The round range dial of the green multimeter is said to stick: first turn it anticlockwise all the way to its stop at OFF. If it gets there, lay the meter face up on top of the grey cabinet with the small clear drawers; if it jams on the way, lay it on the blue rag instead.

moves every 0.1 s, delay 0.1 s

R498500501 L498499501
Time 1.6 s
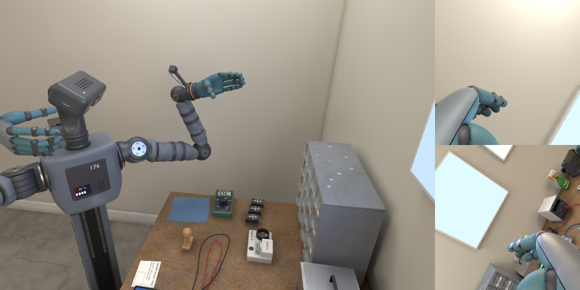C526 R408560408589499546545515412096t515488623i521606624m504606625r487607622l472604602e326611380 L509562492551497414423543453096t515512623i521394624m504394625r487393622l472396602e485639524

hold
Li501500500r500511501l500502501
L498500500i502500500m501500500r500542494l502524507
Li502500500m502500500r502563467l506554496
Lr503549448l507560468
Lr502521458l505536455
Ll501510466
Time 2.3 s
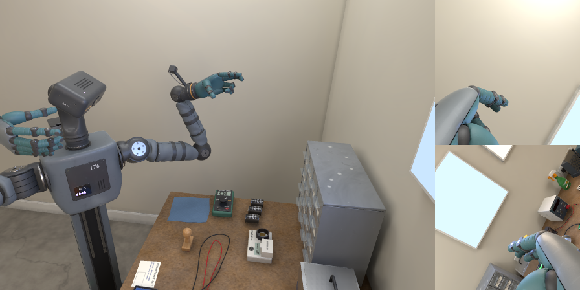C526 R408560408589499546545515412096t515488623i521606624m504606625r487607622l472604602e326611380 L509562492551497414423543453096t515512623i523395624m506394625r490460579l478460585e485639524

Ll500499485
Lr500500498
Lr500500498l500499497
Ri501500500r500489501l500498501 Lr500500498
Ri502500500m501500500r500458494l502476507 Lr500500498
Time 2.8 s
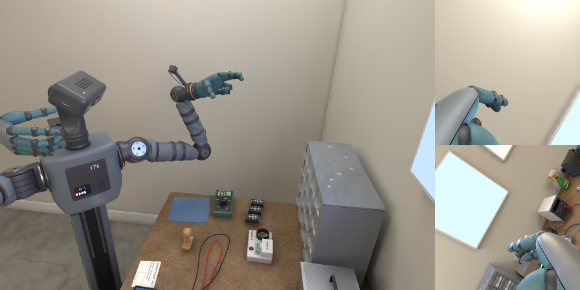C526 R408560408589499546545515412096t515488623i521606624m504606625r487606622l472604602e326611380 L509562492551497414423543453096t515512623i523394624m506394625r490461569l478461560e485639524

Rm502500500r502437467l506446496 Ll501500500
Rm502500500r503451448l507440468 Lr500499499
Ri501500500l505464455 Lr500499499
Rl501490466
Rl500501485
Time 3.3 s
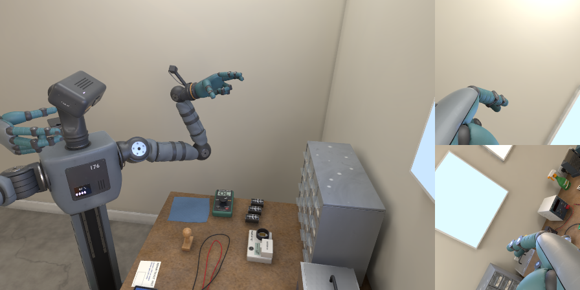C526 R408560408589499546545515412096t515488623i523605624m506606625r490539572l479538569e326611380 L509562492551497414423543453096t515512623i523394624m506394625r490460567l479461560e485639524

Ri500498501r500501495
R500502501503501502500t500506501i500491501m500494500l500501497 L502502503500503500500
R503507503507502505500t500511501i500486501m500488500 L508506508501507500500
R507511505511504508500t500512501i500488500m500488500 L513511513502512501500
R509515507514505510500t500513500i500490500m500488500 L515515517502515502500
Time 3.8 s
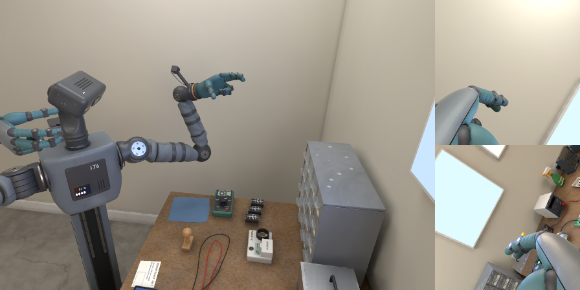C526 R409563409590500544542524413084t515496624i524593626m506597625r490540566l478539560e328608380 L511564494544498410420543459096t515512623i523394624m506394625r490460567l479461560e485642522

R510517508517505512500t500511500i500496500m500489500 L516519520503517503500
R511519508519506514500t500506500i500496500m500495500 L515522522504519503500
R512520508520507515500t500501500i500501500m501500500 L513525523504520503500
R512520508520506515500t500510500i500496500m500496500r500500499l501500499 L510527523504520504500
R511519507520506515500t500502500i500498500m500497500r499500500l501500500 L507530523504520505500e497494511
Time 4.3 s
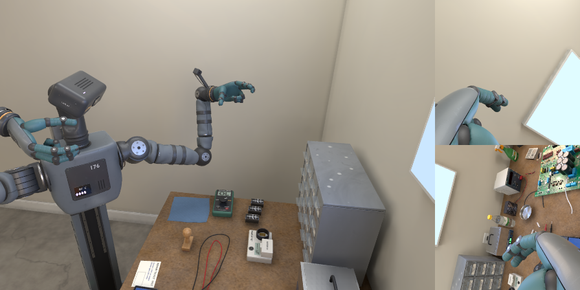C526 R416573412593509534522561424064t515508624i524587626m507587625r490540566l478539559e337599381 L519577505510506401408540493096t515512623i523394624m506394625r490460566l479461560e486642521

R511519507521507515500t500508500i500496500m500495500r500500499 L503532523505520505500e494495516
R509517506518506513500t500497500i500500499m500501500r500500501 L500530520505517504500e493495517
R507513505513504510500i500501500m500501500 L498524515504513504500e494496513
R505510503511503508500i500501500 L497520511503510504500e494498512
R504509503510503507500t500498500 L497520511503509503500e491499516
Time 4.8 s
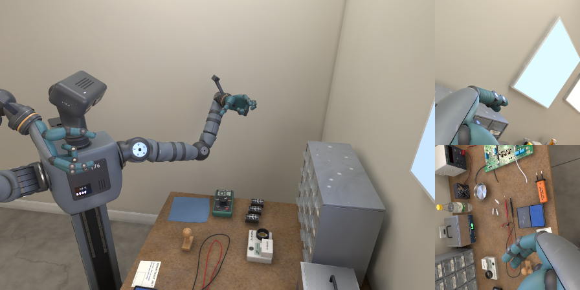C526 R422582415593520530499584445057t515512625i524584625m506584625r490540566l479539559e344595381 L520592515480512403408532523096t515512623i523394624m506394625r490460566l479461560e483640527

R505509504510503507500 L496521511503509503500e487501520
R505509504510503507500 L495521511504508503500e484501521
R505510504511504508500 L495522510504508503500e484499521
R505510503511504508500 L494523510504508504500e483497521
R507512503512504509500 L493526510504507504500e482497521
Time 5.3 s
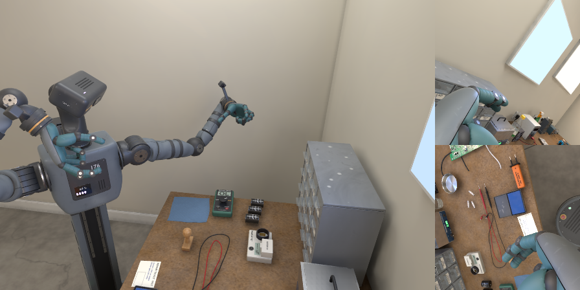C526 R425587417592528529484592464059t515510625i524584625m506584625r490540567l479539560e350594382 L518604521463516409412525540096t515512623i523394624m506394625r490460566l479461560e476641537

R508513505513504510500 L492530510505507504500e480495521
R509514505515504510500 L491532511505507504500e479491521
R510517506517505512500 L489538512506506505500e480491519
R512519507519506514500 L487543511507505505500e481494515
R513520507520507514500 L486545509508502504500e483504511
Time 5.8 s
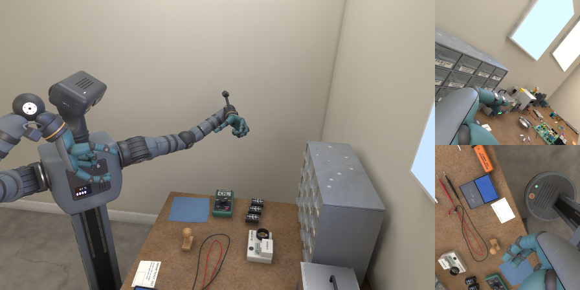C526 R432597420587539531461592496059t515510625i524584625m506584625r490540567l479539560e360596381 L513624528449521417417512554096t515512623i523394624m506394625r490460566l479461560e463637550

R514521507520507514500 L487546507509499503500e482512508
R514521507520506515500 L488547504509496503500
R514522508521506515500 L489547501509493502500
R515522508521507514500 L491547497510489500500
R515522508520507514500 L493546494510485499500
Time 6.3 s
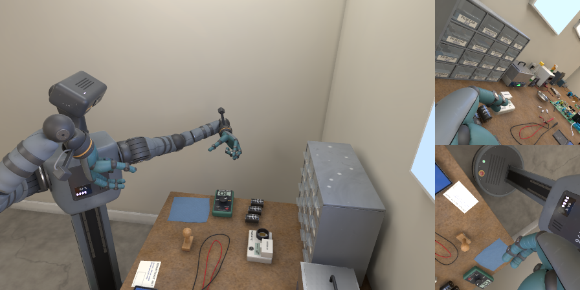C526 R439608424579548537440574531059t515510625i524584625m506584625r490540567l479539560e368602381 L507647531452530418414500551096t515512623i523394624m506394625r490460566l479461560e453646554

R516522508520506514500 L496541492509483498500
R516522509519506514500 L499536490509482497500
R514520508516505512500 L501529490508484496500e467519494
R511517507514504509500 L501521491506486496500
R509513505511504507500 L500515493504489497500
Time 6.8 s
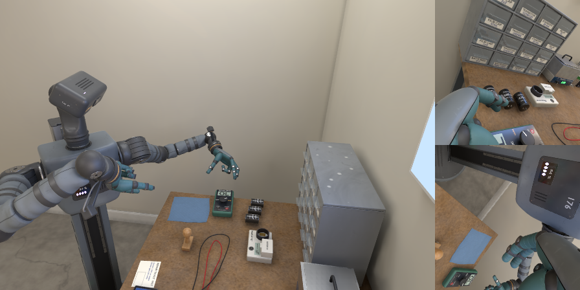C526 R448620428571553546431540560059t515510625i524584625m506584625r490540567l479539560e377612381 L507670526479546414403497522096t515512623i523394624m506394625r490460566l479461560e433660553

R506509504508503505500 L500510495502492498500
R502505503504501503500 L500504497501496499500
R500501501
hold
L499500501
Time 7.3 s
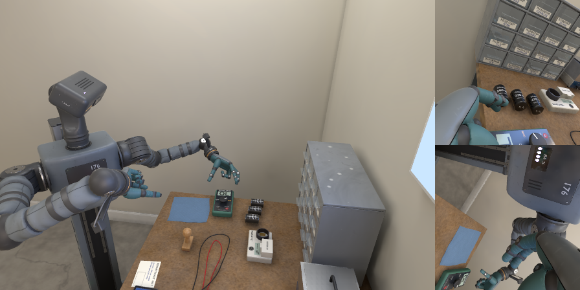C526 R452624430568553550430525567059t515510625i524584625m506584625r490540567l479539560e380617382 L509675523491550414401500510096t515512623i523394624m506394625r490460566l479461560e426664550

hold
hold
hold
R497499500 L498498500
L497498500
R497499501
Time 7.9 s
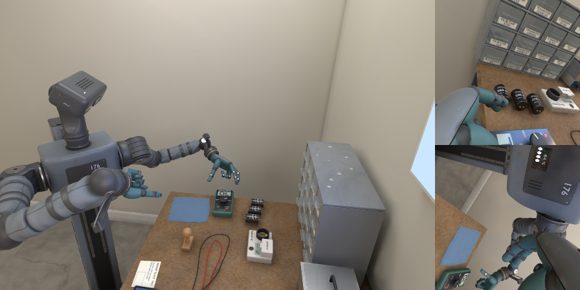C526 R452624430568553550430526567059t515510625i524584625m506584625r490540567l479539560e380617382 L509675523491550414401500510096t515512623i523394624m506394625r490460566l479461560e427664550

hold
hold
hold
L501507498
L503515495500501499500
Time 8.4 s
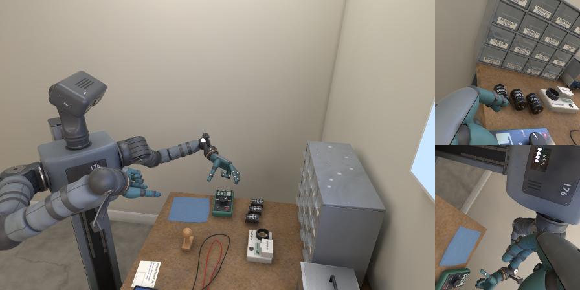C526 R451624430568553550430526567059t515510625i524584625m506584625r490540567l479539560e380617382 L509676523491550414401500510096t515512623i523394624m506394625r490460566l479461560e427664550

L504521492
L504524492
L503522494500500500500
R498500500 L501519495
L499514497
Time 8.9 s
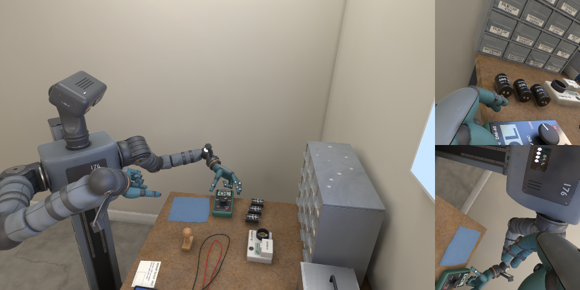C526 R451624430568553550430526567059t515510625i524584625m506584625r490540567l479539560e380617382 L511687519490550414401500511096t515512623i523394624m506394625r490460566l479461560e428668547

L499510499
L499505500
hold
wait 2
Lt500495501i500508501m500505500
hold
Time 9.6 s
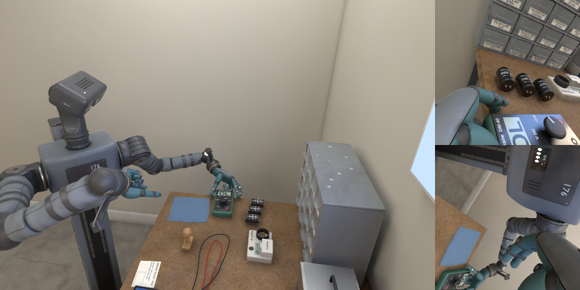C526 R451624430568553550430526567059t515510625i524584625m506584625r490540567l479539560e380617382 L511691519490550414401500511096t515511623i523397625m506395625r490460566l479461560e429670545

Lt500496501i500507500m500505500
Lt500493500i501505500m500505500
Lt500495500i501505500m500505500
Lt499500500i500506500m500505500
Lt500503500i500506500m500505500
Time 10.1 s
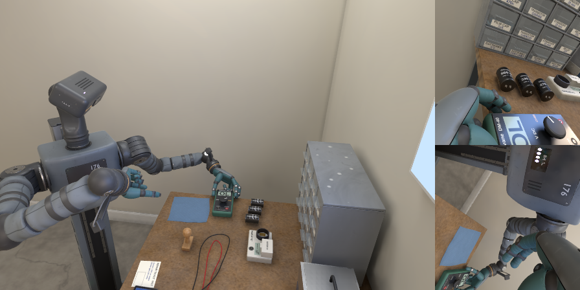C526 R451624430568553550430526567059t515510625i524584625m506584625r490540567l479539560e380617382 L511691519490550414401500511083t515504624i524408625m506404625r490460566l479461560e429670545

Li500501500m500505500
Li500499500m501505500
Lm501505500
Lm500501500
Lt500479502i499511500m500508499r500500498l500500499
Lt501459500i499520500m499517498r500500497l500500497
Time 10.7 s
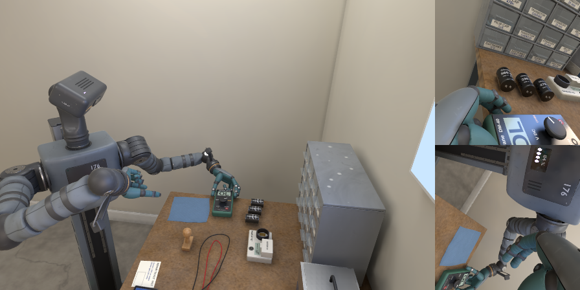C526 R451624430568553550430526567059t515510625i524584625m506584625r490540567l479539560e380617382 L511691519490550414401500511083t515507624i524408625m506409625r490460566l479461560e429670545

Lt503446494i498527498m499526495r500500497
Li498528498r500500497l501500497
Lt503449492i498529497m500528494r500500497
Lr500500497l501499498
Lr500500497l500500498
L499499500
Lr500499497l500500498
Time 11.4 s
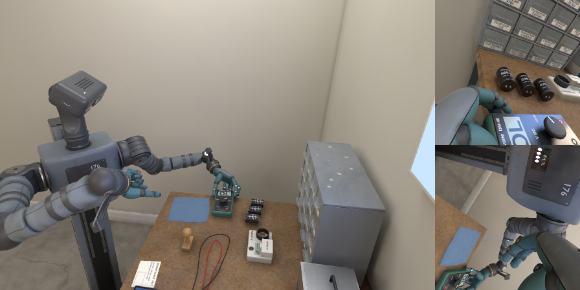C526 R451624430568553550430526567059t515510625i524584625m506584625r490540567l479539560e380617382 L511691519490550414401500511075t516500625i524410625m507410625r490460560l479460554e429670545

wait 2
Lr500499498l500499499
hold
L499495500500501500500
L499489500501503500500r499498499l500499499
L499481499503504500500
L498474497504506500500
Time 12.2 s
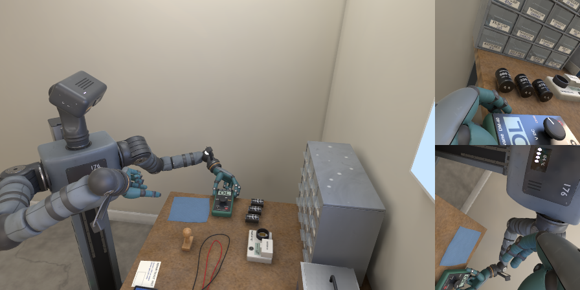C526 R451624430568553550430526567059t515510625i524584625m506584625r490540567l479539560e379617382 L511688519488551415401500514075t514500625i524410625m507409625r490458556l478459551e430668547

L497468491506510500500
L496466483508514500500
L494470476510516501500t507450493m499528494
L492476471510517501500e524487504
L491479468510517501500e526489500
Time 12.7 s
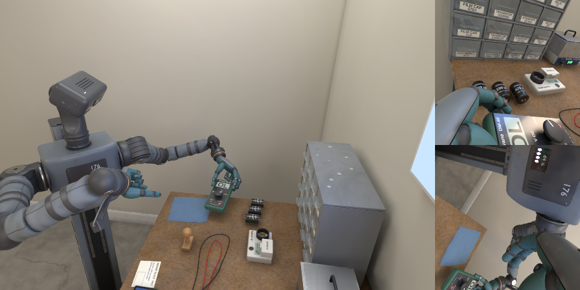C526 R451624430568553550430526567059t515510625i524584625m506584625r490540567l479539560e379617382 L509674512472562427406496533075t512500625i524410625m507409625r490457556l478458551e436659552

L491480467511517501500t508450493e529491497
L491481468511517501500e532490495
L491481468511517501500
L490481467511517501500
L490482466510517501500
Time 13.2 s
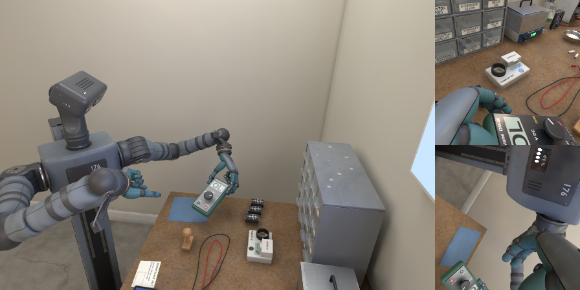C526 R451624430568553550430526567059t515510625i524584625m506584625r490540567l479539560e379617382 L503664494449576459424482562076t516500625i524410625m506410625r490457556l478458551e456650550

L490482466510517501500
L490482467511517501500
L489482467511517501500
L489482466511517501500
L489482466511517501500
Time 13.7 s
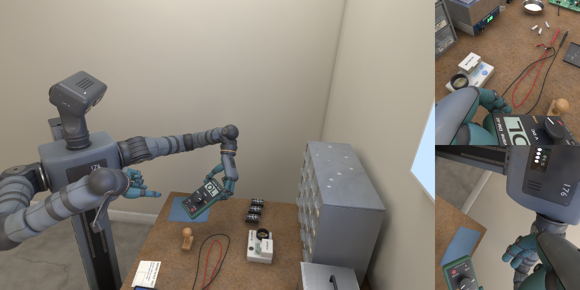C526 R451624430568553550430526567059t515510625i524584625m506584625r490540567l479539560e379617382 L498656478441580491445468577076t516500625i524410625m506410625r490457556l478458551e471638544

L489483466510517502500
L488483466510517502500
L488483467511517501500t503450493
L488482467511517501500e516456452
L488483467511517501500e510456448
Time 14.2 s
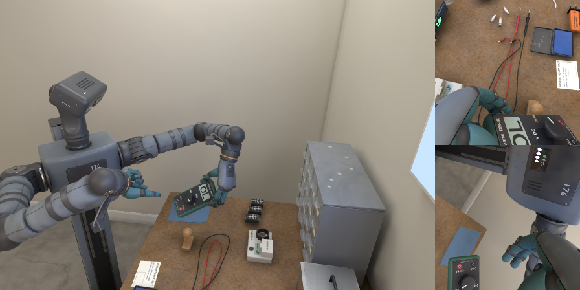C526 R451624430568553550430526567059t515510625i524584625m506584625r490540567l479539560e379617382 L492646459443576532475447581075t516500625i524410625m506410625r490457556l478458551e488611519

L488483467511517500500e503458445
L487484467511517501500e497462439
L488484469511516501500e493471439
L489486472510514501500e490482444
L489488477508512501500
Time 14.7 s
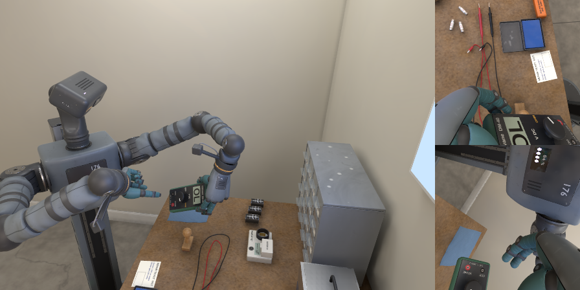C526 R451624430568553550430526567059t515510625i524584625m506584625r490540567l479539560e379617382 L487637442457565563501431572075t516500625i524410625m506410625r490457556l478458551e486593489

L491491482506510501500
L493494489504506500500
L496497496502503500500
hold
hold
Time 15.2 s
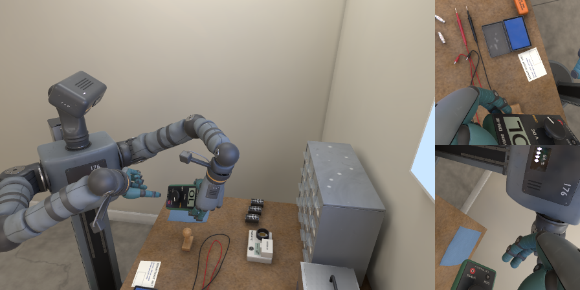C526 R451624430568553550430526567059t515510625i524584625m506584625r490540567l479539560e379617382 L484634436466559573510425566075t516500625i524410625m506410625r490457556l478458551e483592478

L498499501500499501500
hold
hold
hold
hold
L498499502
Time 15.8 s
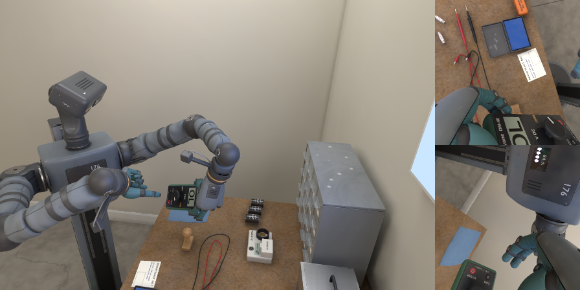C526 R451624430568553550430526567059t515510625i524584625m506584625r490540567l479539560e379617382 L485634436465559572510425566075t516500625i524410625m506410625r490457556l478458551e483592478

hold
Lt502450493m499527495
hold
hold
R504503504
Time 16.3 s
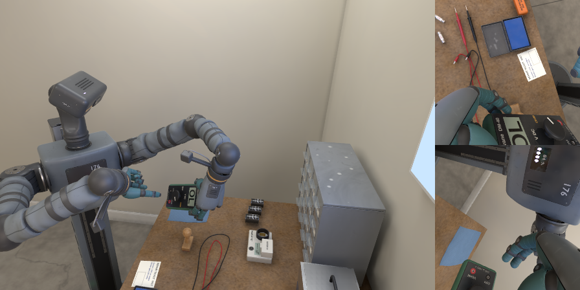C526 R451624430568553550430526567059t515510625i524584625m506584625r490540567l479539560e379617382 L485634436465559572510425566075t515500625i523410625m506410625r490457556l478458551e483592479

R510507508499500501500
R514511511499499501500
R516511512499499501500
R516511511500499501500
R514510510500499501500
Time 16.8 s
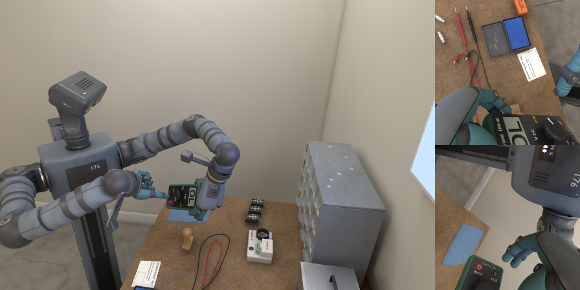C526 R458629434567555551429525566059t515510625i524584625m506584625r490540567l479539560e386617385 L485634436465559572510425566075t514500625i523410625m506410625r490457556l478458551e483592479

R510508508
R507505506
R503502504
R500500502500500500500
R498500500
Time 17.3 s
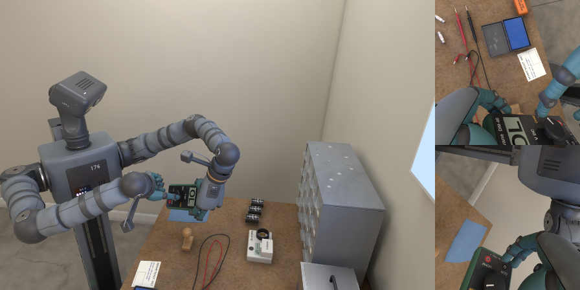C526 R464632438565555551428524565059t515510625i524584625m506584625r490540567l479539560e391618389 L485634436465559572510425566075t514500625i523410625m506410625r490457556l478458551e483592479

hold
R498500501t500503500i500497500m500497500 L498499500501500500500
R503504505t500505500i500495500m500495500
R508508508i500495500m500495500 L498499501
R508508508t500504500i500495500m500495500
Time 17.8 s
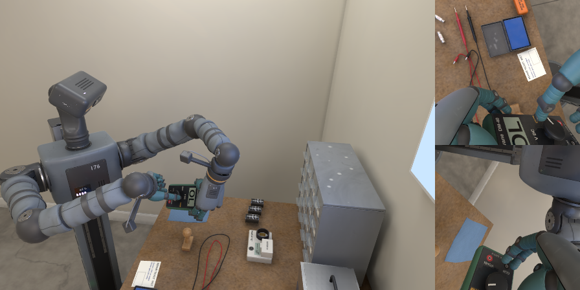C526 R465634439565556551428524565052t515513625i524580625m506581625r490540567l479539560e392618390 L484634436465559573510425565075t514500625i523410625m506410625r490457556l478458551e483592478

R505505506t500504500i500495500m500495500e505497505
R502503503t500504500i500495500m500495500e503494503
R500501502t500504500i500495500m500495500e501495502
Rt500504500i500495500m500495500e503497502
Rt500504500i500495500m500495500
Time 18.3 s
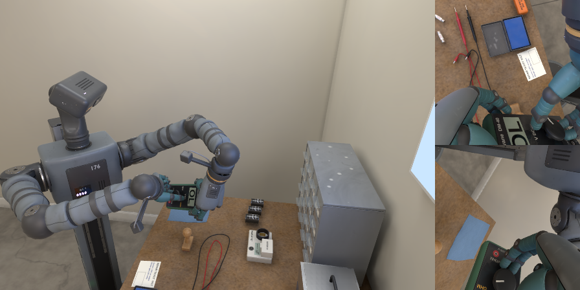C526 R468636441565556551428524565038t515519625i524572625m506572626r490540567l479539560e394617392 L484634436465559573510425565075t514500625i523410625m505410625r490457556l478458551e483592478

Rt500504500i500495500m500499500e500495501
Rt500505500i500499500m500501500
R499499500t500505500i500501500e502495502 Lt505451493
Rt500505500e501494502
Rt500505500
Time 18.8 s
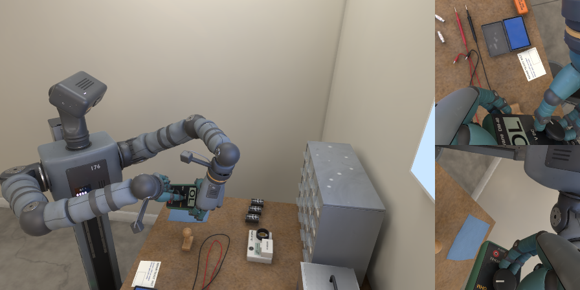C526 R468636441565556551428524565032t515526625i524572626m506573626r490540567l479539560e394614392 L485634436465559573510425565075t515500625i523410625m505410625r490457556l478458551e483592478

Rt500507498i499493498m500494498r500500499l500500499
Rt501515496i499489498m500490497r500500497l500500497
R498500501498499499500t502522493i499486497m499487496e503493503
R498500501492493494500m499489497r500500497l501500497e502484506
R498499501485487488500t502522493i498488497r500500497
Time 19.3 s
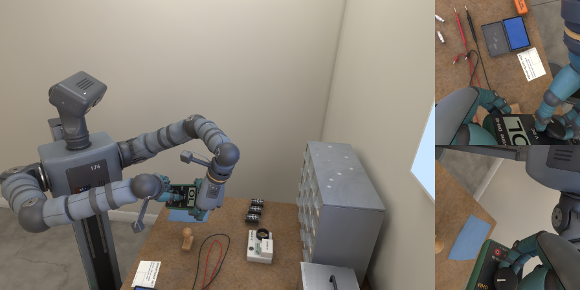C526 R469636441565556551427527563025t516529624i524568625m506568625r490540564l479539557e393612392 L484634436465559573510425565075t516500625i523410625m505410625r490457556l478458551e483592478

R498499501482484485500r500500497l501501498
R498500501481483485500t499521493r500500497l500500498 Lt501451493
R497500500481484485500i499487497r500500497l500500498
R497500500482485486500
R497499500489490491500t498521493m501493498r500501498l500501498
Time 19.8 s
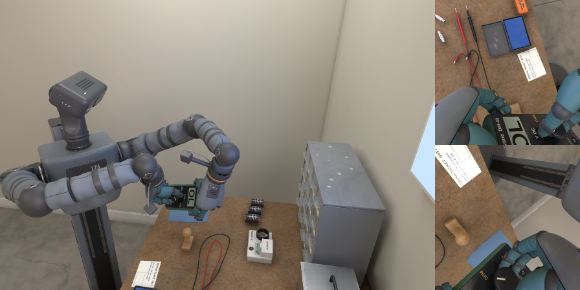C526 R469636442565556551427563525023t518529624i523568625m505567624r490540559l479540553e394604395 L484634436465559573509425566075t517500625i523410625m505410625r490457556l478458551e483592479

hold
R498500500499500500500
Rt498521493r500501499l500501499
R498500501498499498500
R498500501490492492500 Lt500451493i499529497
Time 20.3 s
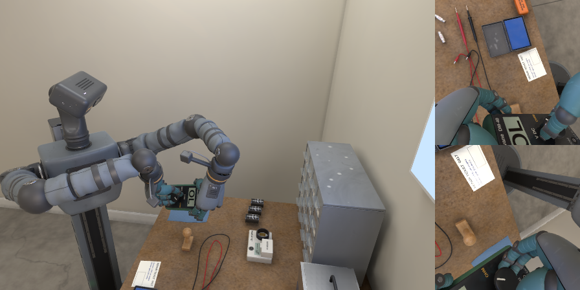C526 R469636442565556551429568517023t517529624i524568625m506567625r490541557l478541551e394602396 L484634436465559572509425566075t516500625i523410625m505410625r490457556l478458551e483592479

R497499500482485486500t498521493r499501499
R497499500478481483500
R498500500479482483500
R498500500487489489500
R498500499495496496500e498495501 Lt499452493
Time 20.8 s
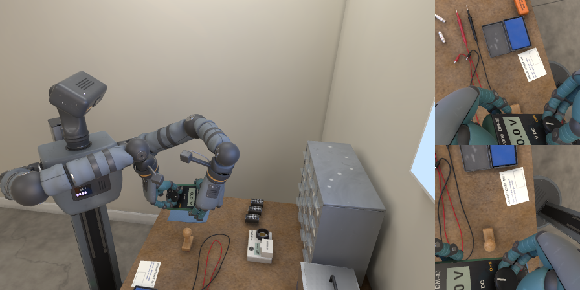C526 R468636442566555552451583474023t516529624i524568625m506567625r490542556l478541551e391596396 L484634436465560572509425566075t516500625i523410625m505410625r490457556l478458551e483592479

hold
hold
hold
R497500500490492493500
R497500500480484485500
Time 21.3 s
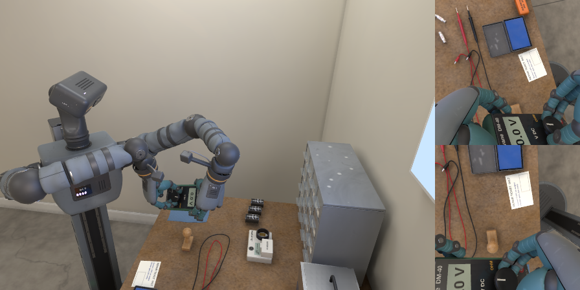C526 R469636442565555552456583466023t516529624i524567625m506567625r490542556l478541551e390594396 L485634436465560572509425566075t515500625i523409625m505409625r490457556l478458551e483592479

R497500500477481482500
R497500500479482484500
R498500499486489490500
hold
hold
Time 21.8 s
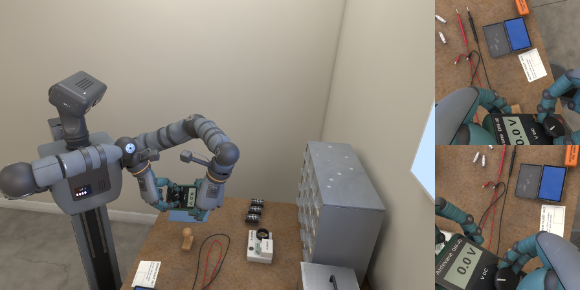C526 R468636442565555552487576436023t516529624i524567625m506567625r490542556l478541551e386590396 L484634436465560572509426566075t514500625i523409625m506409625r490457556l478458551e483592479

hold
R498501499490492493500
R498501499480484485500
R497500499477481482500
R497500499478482484500
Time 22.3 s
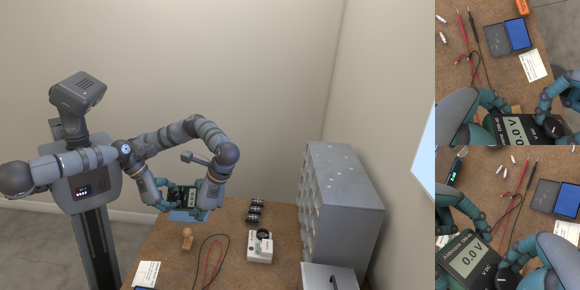C526 R468636442565555552513559421023t516529624i524567625m506567625r490542556l478541551e383588395 L485634436465560572509426566075t514500625i523409625m506409625r490457556l478458551e483592479

R498500499486489490500
hold
hold
hold
R498500498491494494500
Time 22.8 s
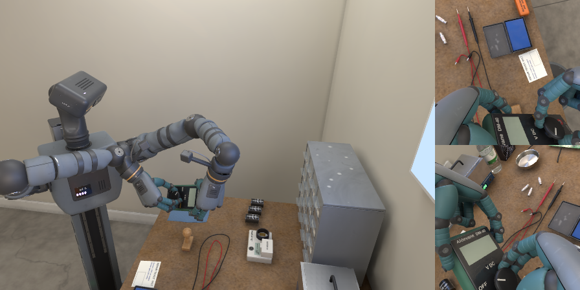C526 R468636442565555552526548416024t516529624i524567625m506567625r490542556l478541551e382588395 L485634436465560572509426566075t514500625i524409625m506409625r490457556l478458551e483592479

R498500498483488487500 Lt502453493i499530497m500529494
R498500498481485485500
R498500498482486486500
R499500498489492491500
Rt496521493m500494498r500501499
